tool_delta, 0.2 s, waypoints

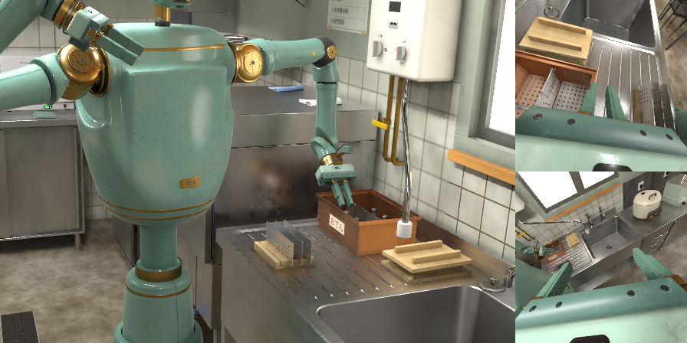R -231 138 1322, 86 51 6, 5 4 -100, 110. L 284 613 1925, 27 65 -71, -93 -1 -37, 17. Base. Camera 1656, 1 26 96, 100 -4 0

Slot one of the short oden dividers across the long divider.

R500500500 L503551512500499499500 B500500500
